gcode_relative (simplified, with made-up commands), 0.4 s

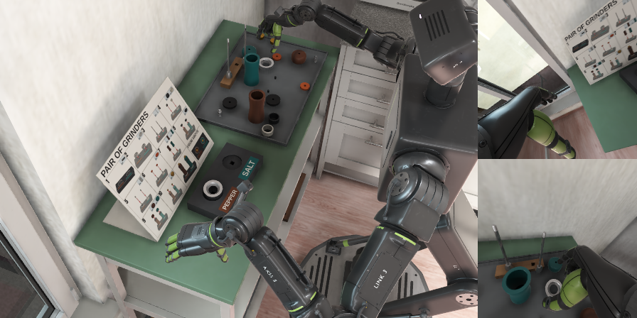R 509 -530 910, 27 26 -93, 71 -70 0, 50, tips 14 2 125, 15 91 125, 6 43 74, -10 40 66, -21 40 59. L 475 367 1025, 0 0 -100, -100 0 0, 96, tips 15 12 123, 21 -106 124, 4 -106 125, -13 -107 122, -28 -104 102. Base. Camera 249 897 2085, 15 -60 -78, -97 -24 0

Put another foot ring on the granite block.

T1 G91 G1 X-2.2 Y-21.0 Z-66.8 A-0.3 B0.0 C-3.1 S50.8
